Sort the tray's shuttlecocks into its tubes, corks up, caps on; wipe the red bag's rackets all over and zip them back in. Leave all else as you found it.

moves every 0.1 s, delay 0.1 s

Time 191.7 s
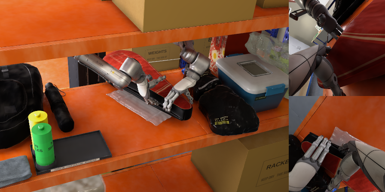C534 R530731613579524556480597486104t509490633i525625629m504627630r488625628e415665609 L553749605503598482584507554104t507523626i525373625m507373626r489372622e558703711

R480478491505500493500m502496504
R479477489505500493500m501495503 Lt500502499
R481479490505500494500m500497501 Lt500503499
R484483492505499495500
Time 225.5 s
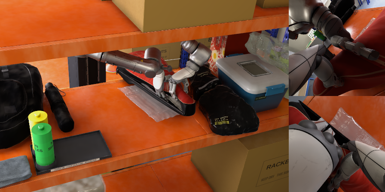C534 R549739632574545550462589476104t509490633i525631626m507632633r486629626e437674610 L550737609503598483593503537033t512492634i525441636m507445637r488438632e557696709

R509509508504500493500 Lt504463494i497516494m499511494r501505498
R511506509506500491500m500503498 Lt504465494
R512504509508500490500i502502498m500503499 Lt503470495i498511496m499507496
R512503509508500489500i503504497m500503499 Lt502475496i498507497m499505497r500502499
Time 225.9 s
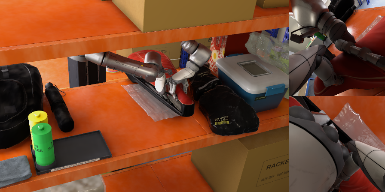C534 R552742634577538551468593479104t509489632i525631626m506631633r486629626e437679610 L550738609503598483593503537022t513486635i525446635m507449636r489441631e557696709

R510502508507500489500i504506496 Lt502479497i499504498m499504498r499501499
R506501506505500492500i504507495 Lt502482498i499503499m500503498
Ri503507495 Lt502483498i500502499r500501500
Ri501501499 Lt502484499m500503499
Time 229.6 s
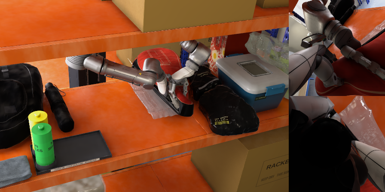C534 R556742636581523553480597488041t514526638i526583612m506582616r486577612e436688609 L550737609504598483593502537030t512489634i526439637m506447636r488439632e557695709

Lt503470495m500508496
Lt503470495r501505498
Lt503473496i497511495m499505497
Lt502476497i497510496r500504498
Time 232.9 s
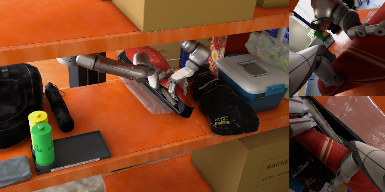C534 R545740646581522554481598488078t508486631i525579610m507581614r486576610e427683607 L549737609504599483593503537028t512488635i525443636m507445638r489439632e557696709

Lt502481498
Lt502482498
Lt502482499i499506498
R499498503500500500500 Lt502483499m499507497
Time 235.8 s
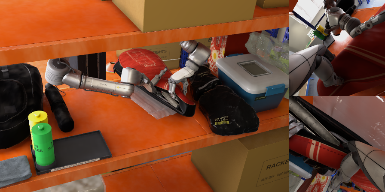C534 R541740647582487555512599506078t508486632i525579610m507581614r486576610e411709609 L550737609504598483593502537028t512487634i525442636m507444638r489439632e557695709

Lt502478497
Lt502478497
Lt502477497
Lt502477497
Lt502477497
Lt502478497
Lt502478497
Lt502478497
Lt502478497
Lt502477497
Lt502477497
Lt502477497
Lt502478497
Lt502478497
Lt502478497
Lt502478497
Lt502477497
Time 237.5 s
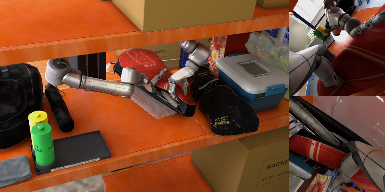C534 R541740647582487555512599506078t508486632i525579610m507581614r486576610e411709609 L550737609504598483593502537028t512487634i525442636m507444638r489439632e557695709

Lt502477497
Lt502477497
Lt502478497
Lt502478497
Lt502478497
Lt502478497
Lt502477497
Lt502477497
Lt502477497
Lt502478497
Lt502478497
Lt502478497
Lt502478497
Lt502477497
Lt502477497
Lt502477497
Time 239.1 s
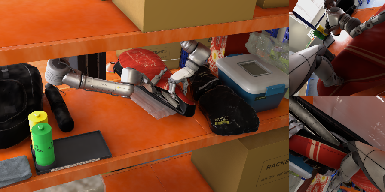C534 R541740647582487555512599506078t508486632i525579610m507581614r486576610e411709609 L550737609504598483593502537028t512487634i525442636m507444638r489439632e557695709

Lt502478497
Lt502478497
Lt502478497
Lt502478497
Lt502477497
Lt502477497
Lt502477497
Lt502478497
Lt502478497
Lt502478497
Lt502478497
Lt502477497
Lt502477497
Lt502477497
Lt502478497
Lt502478497
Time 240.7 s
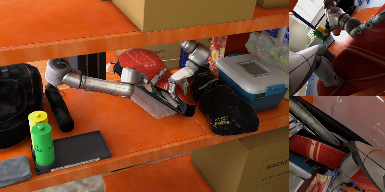C534 R541740647582487555512599506078t508486632i525579610m507581614r486576610e411709609 L550737609504598483593502537028t512487634i525442636m507444638r489439632e557695709

Lt502478497
Lt502478497
Lt502477497
Lt502477497
Lt502477497
Lt502478497
Lt502478497
Lt502478497
Lt502478497
Lt502477497
Lt502477497
Lt502477497
Lt502478497
Lt502478497
Lt502478497
Lt502478497
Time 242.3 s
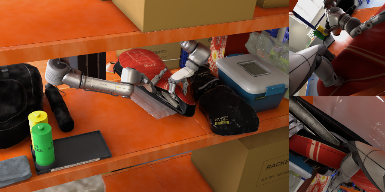C534 R541740647582487555512599506078t508486632i525579610m507581614r486576610e411709609 L550737609504598483593502537028t512487634i525442636m507444638r489439632e557695709

Lt502477497
Lt502477497
Lt502477497
Lt502478497
Lt502478497
Lt502478497
Lt502478497
Lt502477497
Lt502477497
Lt502477497
Lt502478497
Lt502478497
Lt502478497
Lt502478497
Lt502477497
Lt502477497
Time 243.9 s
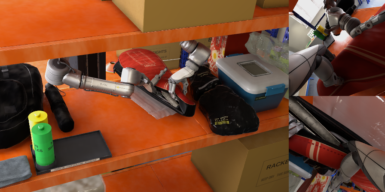C534 R541740647582487555512599506078t508486632i525579610m507581614r486576610e411709609 L550737609504598483593502537028t512487634i525442636m507444638r489439632e557695709

Lt502477497
Lt502478497
Lt502478497
Lt502478497
Lt502478497
Lt502477497
Lt502477497
Lt502477497
Lt502478497
Lt502478497
Lt502478497
Lt502478497
Lt502477497
Lt502477497
Lt502477497
Lt502478497
Lt502478497
Lt502478497
Lt502478497
Lt502477497
Lt502477497
Lt502477497
Lt502478497
Lt502478497
Lt502478497
Lt502478497
Lt502477497
Lt502477497
Lt502477497
Lt502478497
Lt502478497
Lt502478497
Lt502478497
Lt502477497
Lt502477497
Lt502477497
Lt502478497
Lt502478497
Lt502478497
Lt502478497
Lt502477497
Lt502477497
Lt502477497
Lt502478497
Lt502478497
Lt502478497
Lt502478497
Lt502477497
Lt502477497
Lt502477497
Lt502478497
Lt502478497
Lt502478497
Lt502478497
Lt502477497
Lt502477497
Lt502477497
Lt502478497
Lt502478497
Lt502478497
Lt502478497
Lt502477497
Lt502477497
Lt502477497
Lt502478497
Lt502478497
Lt502478497
Lt502478497
Lt502477497
Lt502477497
Lt502477497
Lt502478497
Lt502478497
Lt502478497
Lt502478497
Lt502477497
Lt502477497
Lt502477497
Lt502478497
Lt502478497
Lt502478497
Lt502478497
Lt502477497
Lt502477497
Lt502477497
Lt502478497
Lt502478497
Lt502478497
Lt502478497
Lt502477497
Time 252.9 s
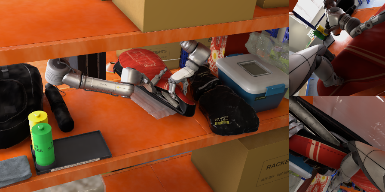C534 R541740647582487555512599506078t508486632i525579610m507581614r486576610e411709609 L550737609504598483593502537028t512487634i525442636m507444638r489439632e557695709

Lt502477497
Lt502477497
Lt502478497
Lt502478497
Lt502478497
Lt502478497
Lt502477497
Lt502477497
Lt502477497
Lt502478497
Lt502478497
Lt502478497
Lt502478497
Lt502477497
Lt502477497
Lt502477497
Lt502478497
Lt502478497
Lt502478497
Lt502478497
Lt502477497
Lt502477497
Lt502477497
Lt502478497
Lt502478497
Lt502478497
Lt502478497
Lt502477497
Lt502477497
Lt502477497
Lt502478497
Lt502478497
Lt502478497
Lt502478497
Lt502478497
Lt502477497
Lt502477497
Lt502477497
Lt502478497
Lt502478497
Lt502478497
Lt502478497
Lt502477497
Lt502477497
Lt502477497
Lt502478497
Lt502478497
Lt502478497
Lt502478497
Lt502477497
Lt502477497
Lt502477497
Lt502478497
Lt502478497
Lt502478497
Lt502478497
Lt502477497
Lt502477497
Lt502477497
Lt502478497
Lt502478497
Lt502478497
Lt502478497
Lt502477497
Lt502477497
Lt502477497
Lt502478497
Lt502478497
Lt502478497
Lt502478497
Lt502477497
Lt502477497
Lt502477497
Lt502478497
Lt502478497
Lt502478497
Lt502478497
Lt502477497
Lt502477497
Lt502477497
Lt502478497
Lt502478497
Lt502478497
Lt502478497
Lt502477497
Lt502477497
Lt502477497
Lt502478497
Lt502478497
Lt502478497
Lt502478497
Lt502477497
Lt502477497
Lt502477497
Lt502478497
Lt502478497
Lt502478497
Lt502478497
Lt502477497
Lt502477497
Lt502477497
Lt502478497
Lt502478497
Lt502478497
Lt502478497
Lt502477497
Lt502477497
Lt502477497
Lt502478497
Lt502478497
Lt502478497
Lt502478497
Lt502477497
Lt502477497
Lt502477497
Lt502478497
Lt502478497
Lt502478497
Lt502478497
Lt502477497
Lt502477497
Lt502477497
Lt502478497
Lt502478497
Lt502478497
Lt502478497
Lt502477497
Lt502477497
Lt502477497
Lt502478497
Lt502478497
Lt502478497
Lt502478497
Lt502477497
Lt502477497
Lt502477497
Lt502478497
Lt502478497
Lt502478497
Lt502478497
Lt502477497
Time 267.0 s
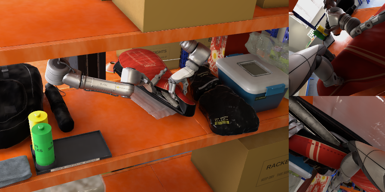C534 R541740647582487555512599506078t508486631i525579610m507581614r486576610e411709609 L550737609504598483593502537028t512487634i525442636m507444638r489439632e557695709

Lt502477497
Lt502477497
Lt502478497
Lt502478497
Lt502478497
Ri500499499m500499501r500501500 Lt502478497
Ri498507496m500492504r500508497 Lt502477497
Ri497507495m499499505r500509499 Lt502477497
Ri496513503m499505505r501514503 Lt502478497
Ri499504504m499510505r502514503 Lt502478497
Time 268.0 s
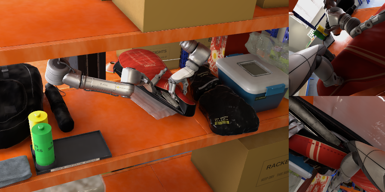C534 R541740647582487555512599506080t508486632i523584606m506580619r486584609e411709609 L550737609504598483593502537027t513486634i525442636m507444638r489439632e557695709

Ri501493504m499511504r504507503 Lt502479498
R499499501i502493505m499508504r504494505 Lt502481498i499509497
Ri501493504m500504504r502493505 Lt502483498
Ri501493504m501500504r500493505 Lt501485498i499508497m499505497
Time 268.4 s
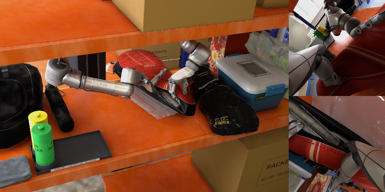C534 R541740647582486555512599506086t508486632i524584614m505592624r490590615e411709609 L550737609504598483593503537023t513484634i525442636m507447637r489440631e557695709

Lt501487499i499507498
Lt501489499i499506498m499504498
Lt501487499
Lt502485499
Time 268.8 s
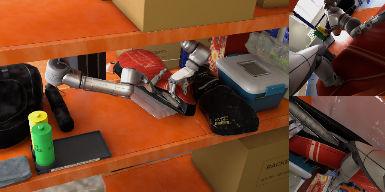C534 R541740647582487555512599506084t508486632i525581617m506591628r490586619e411709609 L550737609504598483593503537028t512487634i526440637m507446637r489440631e557695709

Lt502482498i498509497m500506497
Re502495499 Lt502480498i498510497m500507497
Re504485497 Lt502480498
Re506482497 Lt502480498
Ri498498504m500504503r497507503e505482497 Lt502480498
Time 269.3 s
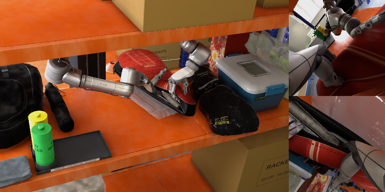C534 R541740647582486555512599507084t508486632i525581617m506591628r490586619e411706608 L550737609504598483593502537027t512487634i526441637m507446637r489439631e557695709

Ri497495503r495508503e505485498 Lt502481498
Ri497493503m500505503r493509503 Lt502481498i498509497m499506497
Ri498492503m501505503r498506503 Lt502482498
Ri499493503m501505503r502504503 Lt502483498i498508497
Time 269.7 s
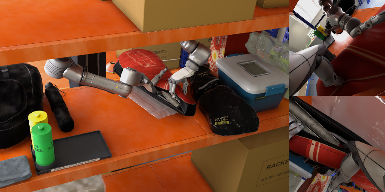C534 R541740647583486555512599506086t508486632i522581621m506595631r485594622e413699607 L550737609504598483593502537027t512487634i526441637m507446637r489440631e557695709

Ri501496503m500505503r504503503 Lt502483498
Ri504501504m500506502r503504502 Lt502483498
Ri506509503r502505502 Lt502483498
Ri508516502r501505502 Lt502482498i499509497
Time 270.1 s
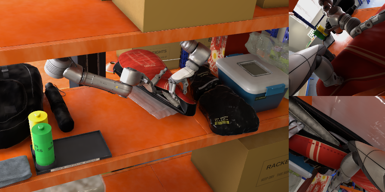C534 R541740647582486555512599506089t508486632i523580626m506602635r487600626e413699607 L550737609504598483593503537026t513486634i525441636m507446637r489440631e557695709

Ri506517501r500504501 Lt502481498
Ri501517499 Lt502482498i498509497m499506497
Ri493511500r500501500 Lt502483498
R499499501500500499500i491502502 L500497504t502484498i498508497
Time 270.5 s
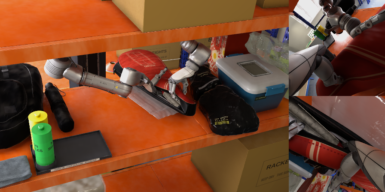C534 R541740647582486555512599506101t508486632i530602628m506604635r488606627e413699607 L550737609504598483593503537024t513484634i526441636m507447637r489440631e557695709

R498498501501500498500i492495503r500499501 L500496504t501485498m499505497
R498497501502500498500i499497503r500497502 L499495504t501486499i499507498
R498496500503500497500i502495504r500495502 L499495503t501486499
R498496500503500496500i505493504r500494501 L499494504t501486499
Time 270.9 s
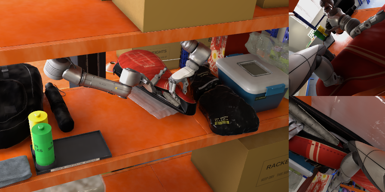C534 R541739647582484555515599508102t508486632i521604630m506604635r488607628e411701607 L550736609504598483593503537024t513485634i525441636m507447637r489440631e557695709

R498495500503501496500i506494504r500495500 L499494504t502486498
R497495500503501496500i506500502r500498498 L500493504t502486499
R497496499504500495500i504507500r500502497 L500493504t502487499i499508498m500504498
R497496499504500495500 L499493504t502485499i499509497m499505498
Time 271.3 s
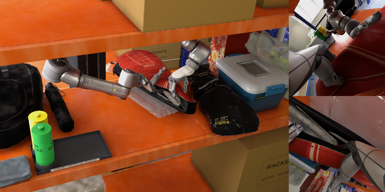C534 R540737646582477553519597512101t508486632i528601635m506604635r488602628e409706608 L550735609504598483593503537027t513486634i526439637m507446637r489440631e557695709

R497497499503500496500 L499494504t502484499i498510497
R498498500502500496500i492503497r500502502 L500494504t502484498
R498499500502500497500i490506496r500500503 L500495504t502484498e498495498
Ri490507495r500498504 Lt502484499e498494497
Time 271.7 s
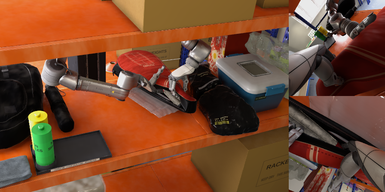C534 R539735646580471553524596515104t508486632i528609633m506605635r488606627e407711610 L550733610504598483593503537028t512487634i526439637m506446637r489439631e558694710

Ri493501497 Lt502484499
R499500501i501495501r500495502 Lt502482498i498510496m500506496
Ri504494503r500494499 Lt502482498
Ri504495503r499498498 Lt502483498m500506497
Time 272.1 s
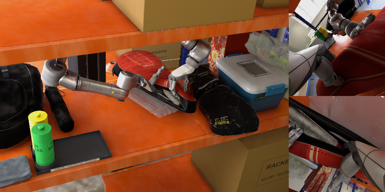C534 R539735646580471552525596515104t508486632i519612629m505605635r488607630e406711610 L550733610504598483593503537028t512487634i525440637m506446637r489439631e558693710

Ri503497501r499502497 Lt502481498i499509497
Rr500502496 Lt502478497i498511496m499507496
Ri502498501r500502497 Lt502477497r500502499
Ri502497501r501500499 Lt502479497
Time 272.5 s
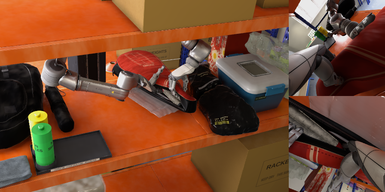C534 R539735646580471552525596515104t508486632i524607631m506605635r488607626e406711610 L550733610504598483593503537026t513486634i525441636m507446637r489439631e558693710

Ri501495502r501499502 Lt502480497
Ri500495502r501495504 Lt502481497i499510497m500506497r500501500
Ri499495502r500493505 Lt502481497
Ri498497500r500493505 Lt502482498
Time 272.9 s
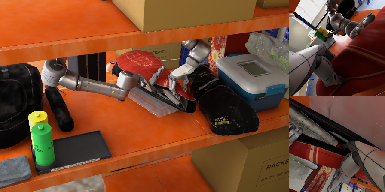C534 R539735646580471552525596515103t508486632i525605633m506605635r489607627e406711610 L550733610504598483593503537024t513484634i524441636m506447636r489440631e558693710

Ri498500499r499494503 Lt502484498i499509497
Ri498504497r498498500 Lt501486498m500505497
Ri499506498r498502497 Lt501486499i499508498m500505498
Ri501503499r499507495 Lt501488499i498507498
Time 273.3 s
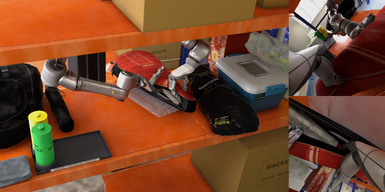C534 R539735646580471552525596515102t508486632i523604632m506605635r488603631e406712610 L550733610504598483593503537024t513484634i526441636m507447636r489440631e558693710

Ri502501501r500507495 Lt501488499m499505498
Ri502498501r502506495 Lt501488499i498508497m499505498
Ri502496502r503501497 Lt501489499m499504498
Ri501494502r503496501
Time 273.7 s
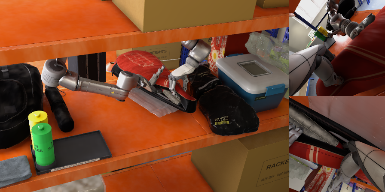C534 R539735646580471552525596516104t508486632i524608631m506605635r487611625e406712610 L549733610504598483593503537027t512486634i525439637m507446637r489440631e558693710

Ri501494503r502492505 Lt502486499m499505497
Ri499495502r500493505 Lt502481498i499511497m499506497
Ri498498500r497493505 Lt502478497i498512496m499507496r500502499
Ri497501498r496493504 Lt502478497
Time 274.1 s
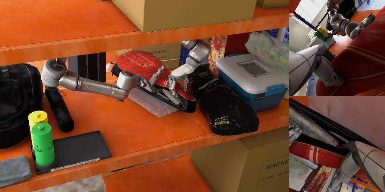C534 R539735646580470552525596516102t508486632i525603634m506605635r490606628e406712610 L550733610504598483593503537028t512487634i525439637m507446637r489439631e558693710

Ri498506496r495496502 Lt502480497i498511496
Ri499507496r497499499 Lt502482498
Ri501505498r499504496 Lt502482498
Ri501500501r503507495 Lt502482498
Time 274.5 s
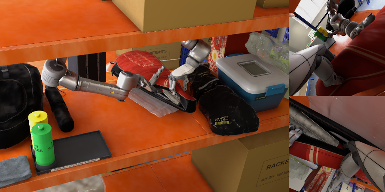C534 R539735646580471552525596515104t508486632i522608630m506605635r485603630e406712610 L550733610504598483593503537024t513484634i525441636m506447636r489440631e558693710

Ri501498502r507507494 Lt502483498m500506497r500501500
Ri502494503r509505496 Lt502484498i499508497
Ri502491504r507500499 Lt501486499
Ri502491504r500496503 Lt501487499i499507498m500505498
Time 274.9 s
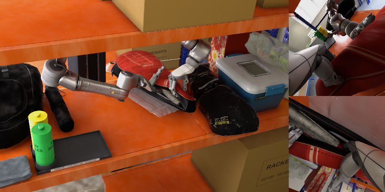C534 R539735646580471552525596515104t508486632i524609631m506605635r491611624e406712610 L550733610504598483593503537024t513484634i525441636m507447636r489440631e558693710

Ri501491503r496495504 Lt501487499
Ri500495501 Lt501487499i498507498
Ri498501498r497498502 Lt501488499i498507498m499505498
Ri496508496
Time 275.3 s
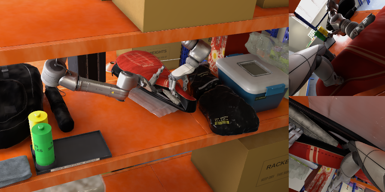C534 R539735646580471552525596516101t508486632i525601635m507604635r490607627e406712610 L550733610504598483593503537027t513486635i526439637m508446637r488440632e558693710

Ri495508496
Ri496508495
Ri500505497r500498500 Lm499505497
Ri503501500r500497500 Lt502486499i499509497
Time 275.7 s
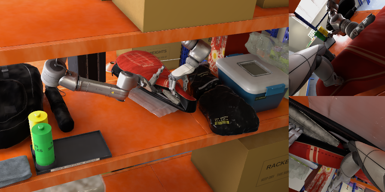C534 R539735646580470552525596516104t508486632i521610630m506605635r488607628e406712610 L549733610504598483593503537028t512487635i525438637m507446637r488440632e558693710

Ri503497503r500495500 Lt502486499
Ri502495503r500495500
Ri501493503r500495500 Lt502485498
Ri501491504r499498500 Lt502484498i498509497m500506497
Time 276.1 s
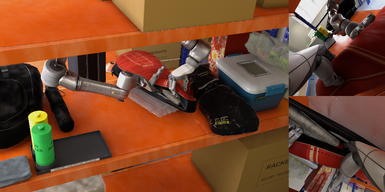C534 R539735646580470552525596516104t508486632i524610631m506605635r488604627e406712610 L550733610504598483593503537028t512487635i525440637m507446637r488440632e558693710

Ri501490504r499502501 Lt502483498
Rr499506501 Lt502481498i498511497m499507497r500502499
Ri500496500r500505500 Lt502479497i498512496m499507496
Ri499503497r501501500 Lt502479497
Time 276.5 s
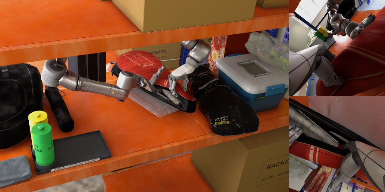C534 R539735646580471552525596516101t508486632i525601635m506605635r487605628e406712610 L549733610504598483593503537027t513486634i525440637m507446637r488440631e558693710

Ri498508496 Lt502481498i498511496
Ri498508496 Lt502483498i499509497m499505497
Ri498509496r500498500 Lt502484498i499508497
Ri499505498r500497499 Lt502485499m499505498r500501500
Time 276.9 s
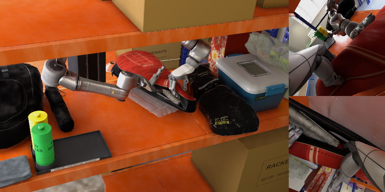C534 R539735646580471552525596516104t508486632i523608630m506605635r488608628e406712610 L550733610504598483593503537024t513484634i525441636m507447636r488440631e558693710

Ri501500501r500495499 Lt501486499i499507498
Ri502495503r500494499 Lt501486499
Ri502494503r500495501 Lt502486499m500505497
Ri502490504r500498502 Lt501488499i498508498
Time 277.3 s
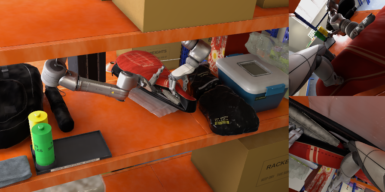C534 R539735646580471552525596515104t508486632i523611630m506605635r488604627e406712610 L550733610504598483593503537027t513486635i526439637m506446637r488440632e558693710

Ri501490504r500501503 Lt501489499i498507498m500504498
Ri501490503r500504502
Ri499494502r500506501 Li499508497
Ri498500499r500503499 Lt502486499i499509497m499505497
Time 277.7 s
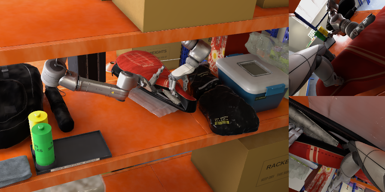C534 R539735646580470552525596516101t508486632i525602634m506605635r488605629e406712610 L549733610504598483593503537029t512487634i525438637m507446637r488440632e558693710

Ri497506497r500500498 Lt502483499i499511497m499506497
Ri497508496 Lt502480498i498512496r500502499
Ri498507496r500499499 Lt502479498m499507497
Ri501507496r500498500 Lt502482498
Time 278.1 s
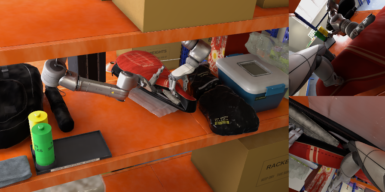C534 R539735646580470552525596516104t508486632i522607631m506605635r488607628e406712610 L549733610504598483593503537027t512486635i526439637m507446637r488440632e558693710

Ri503503499r500496500 Lt502483498i498509497m500506497
Ri505499502r500494501 Lt502485498i499507498m500505497
Ri502495503r500494501 Lt501487498
Ri500493504r500494501 Lt501488499i499507498m500504498r500501500
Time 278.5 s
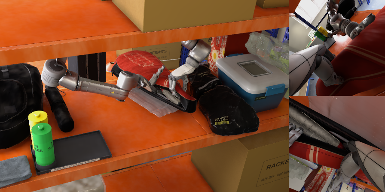C534 R539735646580471552525596515104t508486632i525612629m506605635r488606627e406712610 L549733610504598483593503537025t513485635i525441636m507447637r488440631e558693710

Ri497491504r500497501
Ri497490503r500501501 Lt502485499i498509497m500505497
Ri497490502r500505500 Lt502484499r500502499
Ri499495500r500508499 Lt502483498
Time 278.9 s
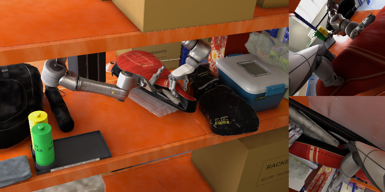C534 R539735646580470552525596516102t508486632i523603634m506605635r488603629e406712610 L549733610504598483593503537028t512487634i525439637m507446637r488440632e558693710

Ri500501498r500504499 Lt502483498
Ri503508496r500500499 Lt502484498
Ri504509496 Lt502484498
Ri506511496r500498500 Lt502484498
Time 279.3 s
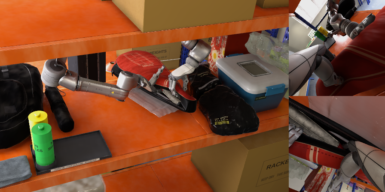C534 R539735646580471552525596516102t508486632i523604632m506605635r488608628e406712610 L549733610504598483593503537026t513486634i525440637m507447637r488440631e558693710

Ri504508499r500497501 Lt502484498
Ri501500502r500495501 Lt502484498
Ri497494504r500493501 Lt502484498
Ri495490504r500493501 Lt502484498
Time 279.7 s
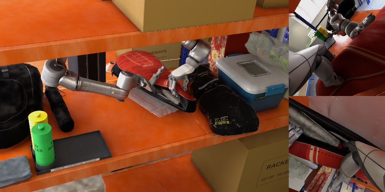C534 R539735646580471552525596515104t508486632i528615629m506605635r488607628e406712610 L550733610504598483593503537026t513485634i525440637m507447637r488440631e558693710

Ri493488503 Lt502484498
Ri494485502r500499500 Lt502484498
Ri496488501r499504500 Lt502484498
Ri501495500r499509499 Lt502484498
